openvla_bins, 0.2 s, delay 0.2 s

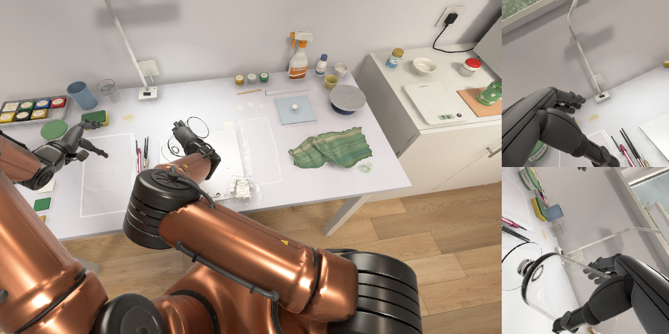R -219 -95 839, -10 -6 99, -63 -77 -11, 76, tips 14 -6 104, 17 82 105, 3 83 105, -10 82 102. L -446 -82 744, 36 7 93, 31 93 -19, 81, tips 13 11 103, 18 -89 104, 3 -90 105, -11 -90 102. Camera 1558, 0 -51 -86

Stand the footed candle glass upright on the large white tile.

131 132 126 141 139 105 193 128 128 128 128 128 128 128 128 128 128 128 128 128 128 128 128 128 128 255 128 128 128 128 128 128 128 128 128 128 128 128
